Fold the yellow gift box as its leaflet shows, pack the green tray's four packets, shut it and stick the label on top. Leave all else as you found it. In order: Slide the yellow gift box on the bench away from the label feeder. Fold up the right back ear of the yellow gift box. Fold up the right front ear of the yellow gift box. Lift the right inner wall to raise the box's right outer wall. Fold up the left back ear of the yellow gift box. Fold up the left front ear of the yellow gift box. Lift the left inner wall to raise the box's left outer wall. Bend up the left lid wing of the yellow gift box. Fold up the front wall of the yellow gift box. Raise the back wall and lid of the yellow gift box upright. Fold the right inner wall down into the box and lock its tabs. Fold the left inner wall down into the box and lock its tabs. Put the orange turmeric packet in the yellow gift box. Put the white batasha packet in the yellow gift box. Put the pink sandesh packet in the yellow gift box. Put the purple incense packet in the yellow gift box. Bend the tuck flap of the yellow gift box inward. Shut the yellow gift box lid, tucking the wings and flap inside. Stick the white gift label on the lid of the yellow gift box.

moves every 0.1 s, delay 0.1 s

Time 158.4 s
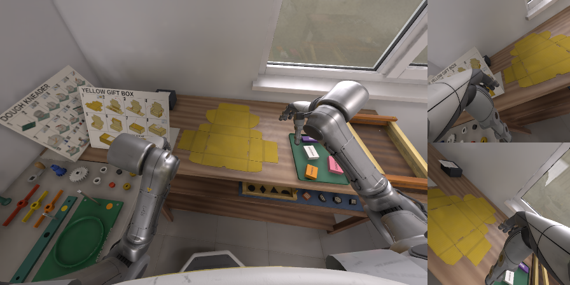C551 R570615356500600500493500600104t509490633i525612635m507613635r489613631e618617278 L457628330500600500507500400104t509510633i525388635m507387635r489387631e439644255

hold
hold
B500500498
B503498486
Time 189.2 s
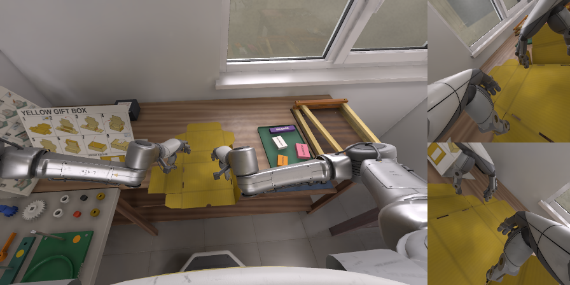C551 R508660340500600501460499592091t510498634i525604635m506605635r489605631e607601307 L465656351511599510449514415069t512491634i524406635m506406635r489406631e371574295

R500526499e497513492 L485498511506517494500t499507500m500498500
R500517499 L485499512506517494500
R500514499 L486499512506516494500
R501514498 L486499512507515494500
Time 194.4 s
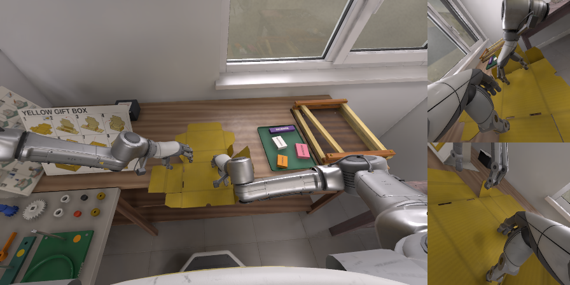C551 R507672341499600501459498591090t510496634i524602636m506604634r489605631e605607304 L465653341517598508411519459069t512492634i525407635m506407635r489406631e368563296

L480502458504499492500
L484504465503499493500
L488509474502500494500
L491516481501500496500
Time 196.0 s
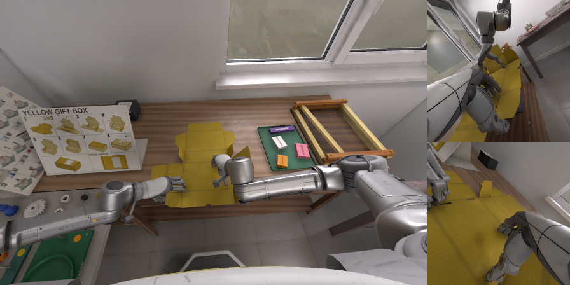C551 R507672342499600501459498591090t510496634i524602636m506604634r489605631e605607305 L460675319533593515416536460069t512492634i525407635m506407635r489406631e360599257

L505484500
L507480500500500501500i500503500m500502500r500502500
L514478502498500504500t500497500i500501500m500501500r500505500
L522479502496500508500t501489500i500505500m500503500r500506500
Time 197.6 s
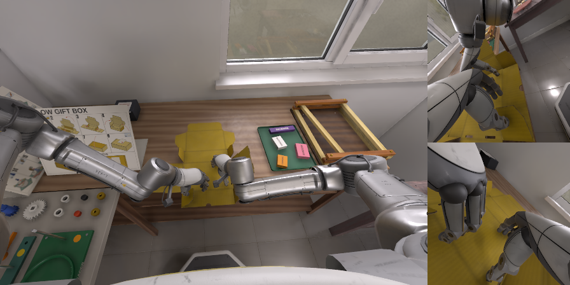C551 R507672342499600501459499591090t510497634i524602636m506604634r489605631e605607304 L483666319500600500410500457050t512487634i525420635m506420635r489419631e388566313

Rt500506501i500499500m501499501 Lt501496500
Rt500505501i501500500 Lt501494500
Rt500504501i500501500 Lt501493500
Rm500500501 Lt501493499
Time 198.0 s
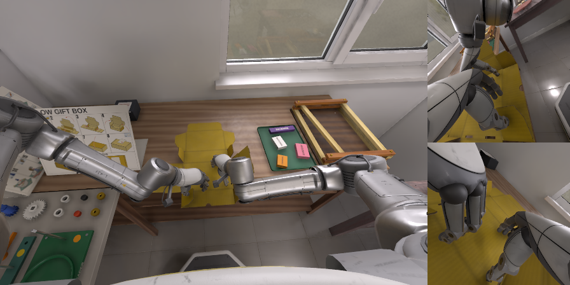C551 R507672342500600501459499591090t510497634i525602636m506604634r489605631e604607304 L482666319500600500410500457048t513485635i525420635m506420635r489419631e387566313

Rt500503500 Lt501494499
hold
Lt501497500
Rt500502501i500502500
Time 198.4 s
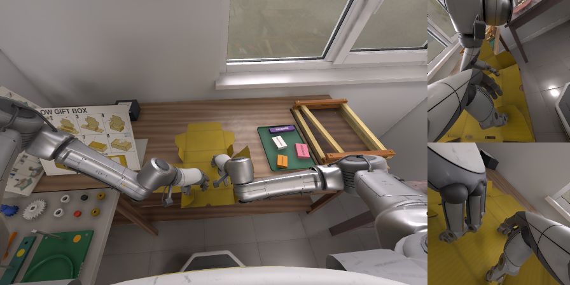C551 R507672342499600501459498591091t510496633i524602636m506604634r489605631e604607304 L482666319500600500410500457042t514478634i525420635m506420635r489419631e387566313

L498492500t500502500i500496500m500496500r500496500
L491475500501498499500t499507500i500492500m500493500r500493500
Rt500502500 L484468500503494498500t498512500i500490500m500490500r500490500e477478487
Rt500505501i501501500m501500501 L478476501506489496500t498512500i500490500m500490500r500490500e468495475
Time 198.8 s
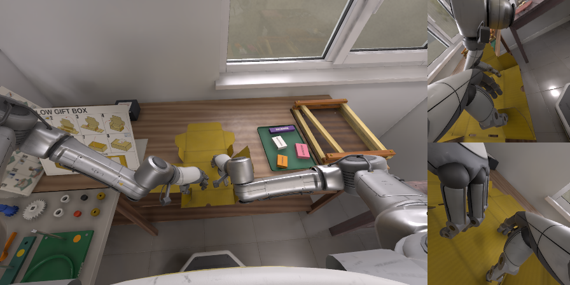C551 R507672341499600501459499591090t510496634i524602636m506604634r489605631e604607304 L481661319501600501410501456048t513480634i525416635m506416635r489416631e385562312

Rt500506501i500499500m501499501e500504497 L475488501507486494500e463514464
Rt500505501i501500500 L474496501508484493500t500503500e465523460
L475500501508484493500e469526458
L477502501508484494500e475526460
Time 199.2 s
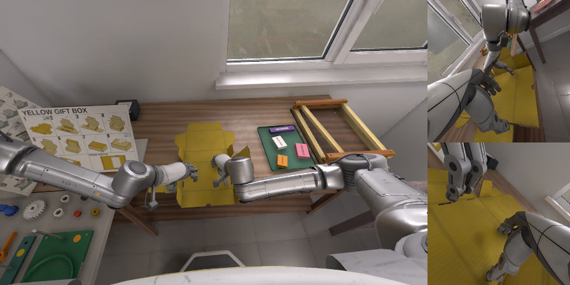C551 R507672342500600501459499591090t510497634i524602636m506604634r489605631e605606305 L471653321508599511421513440069t512492634i525407635m506407635r489406631e370565299

Rt500504500i500501500m500500501 L477502501508484494500e479523462
L477502502508484493500e483521464
L477502502508484493500
Rt500503501 L477502501509484494500
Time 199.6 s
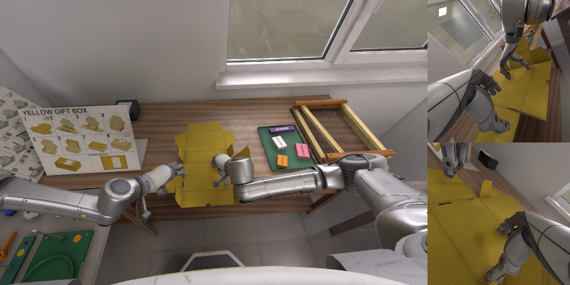C551 R507672342499600501459498591090t510497633i524602636m506604634r489605631e605606305 L461653322513596525439528426069t512492634i525406635m506406635r489406631e361574282

L478502501509484494500
L478503501508484494500
Ri501502500 L479506502508485494500e497515480
Rt500502500 L481511502507486494500e501517484
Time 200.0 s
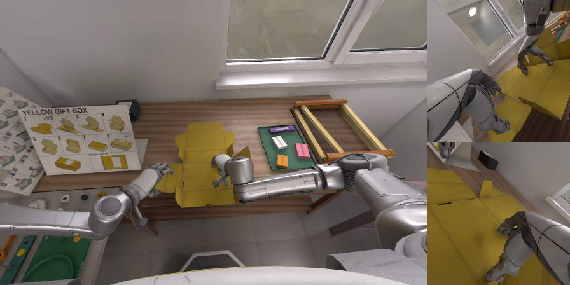C551 R507672342500600501459499591090t510497634i524602636m506604634r489605631e605606305 L451654323514591540461542418069t512492634i525406635m506406635r489406631e356581269

L486518501506489496500e504520488
L493526500503493498500e507521494
L498530500e508520498
L500530500e509518500
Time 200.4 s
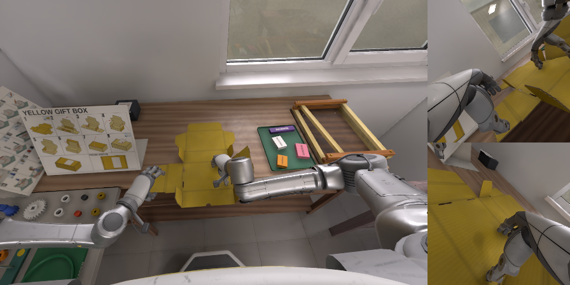C551 R507672342499600502459498591090t510496633i524602636m506604634r489605631e605607305 L445661324513586550478551417069t512492634i525406635m506406635r489406631e358589264

L500527501e508515501
L500521503500500500500e507511502
L500515507
L500509511
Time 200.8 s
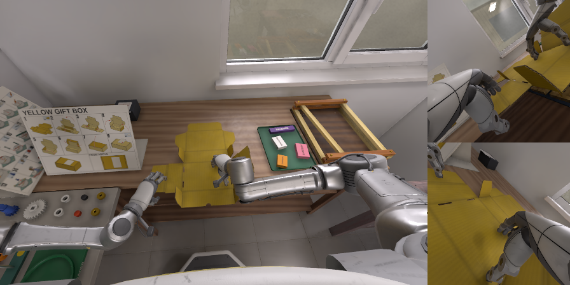C551 R507672342499600502459498591090t510496633i524602636m506604635r489605631e605607305 L444673325513586550479552417069t512492634i525406635m506406635r489406631e361596264

L500503513
L500499512
L499496509
L499493506
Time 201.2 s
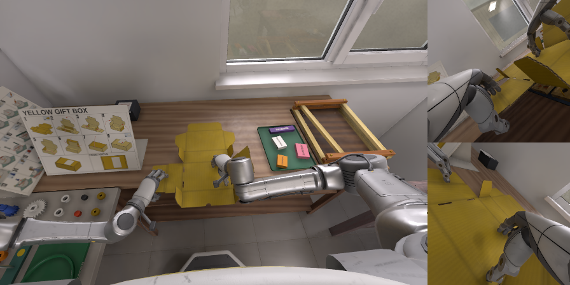C551 R507672342499600502459498591090t510496633i524602636m506604635r489605631e605607305 L444675330513586550479552417069t512492634i525406635m506406635r489406631e362597266

L499489504
L498484502e495488503
L499478500500504501500
L501474500498511501500
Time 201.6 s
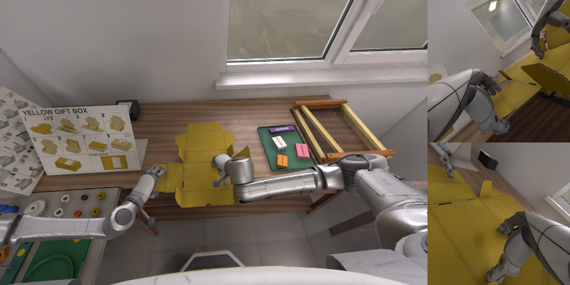C551 R507672342499600502459498591090t510496633i524602636m506604635r489605631e605607305 L443670332513586550479551417070t512492634i525406635m506406635r489406631e361593267

L504472500497516501500
L508472500496518501500
L513472500496518501500t500498500e492465510
L519471500497518502500
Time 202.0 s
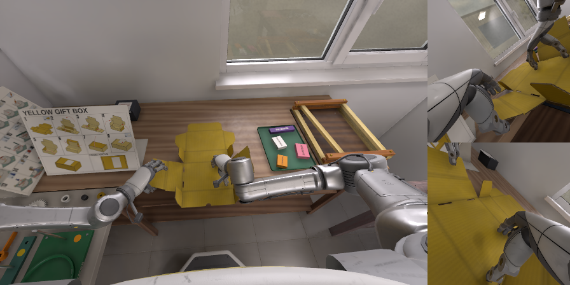C551 R507672342499600502459498591090t510496633i524602636m506604635r489605631e605607305 L445659331521588543461548422071t511493634i525406635m506406635r489406631e356580268

L524471501498516501500t500497500
L529473502499511500500
L531476502500507499500e508492521
L533481503501505499500e511497524
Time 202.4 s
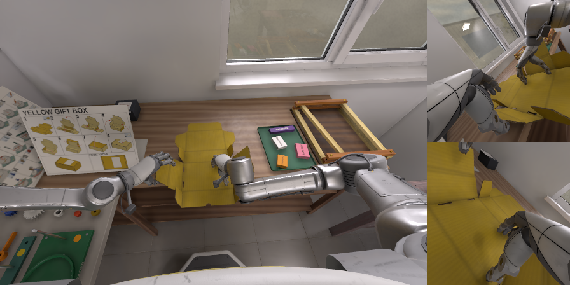C551 R507672342499600502459498591090t510496633i524602636m506604635r489605631e605607305 L455647331528589536444545431070t512492634i525406635m506406635r489406631e355570274

L534486504501503499500t500497500e515504525
L534491504501500499500e518510526
L535496504501496499500e524517529
L536502505501492499500e529525530
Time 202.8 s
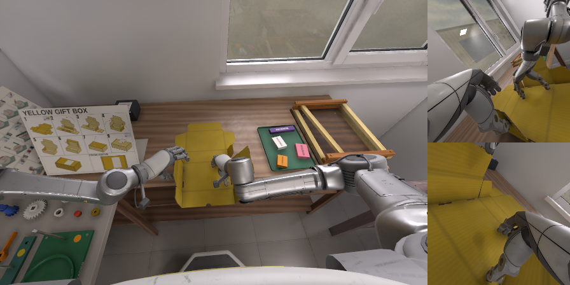C551 R507672342499600502459498591090t510496633i524602636m506604635r489605631e605607305 L469641332531588535442547434069t512492634i525406635m506406635r489406631e361571285

L536508506501489499500e535532529
L536514506501488500500e540538526
L530513505501490500500e535534518
L516507502500494500500
